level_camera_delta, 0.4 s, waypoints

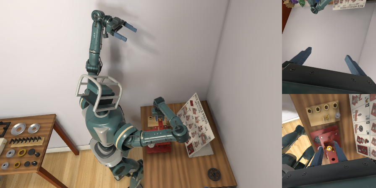R 23 1206 831, 0 100 0, 100 0 1, 38. L -119 543 955, 82 39 -42, 42 10 90, 110. Base. Camera 2212, -8 73 67, 99 10 0

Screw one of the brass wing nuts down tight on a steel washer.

R500500500500395500500 L500500500 B500500500
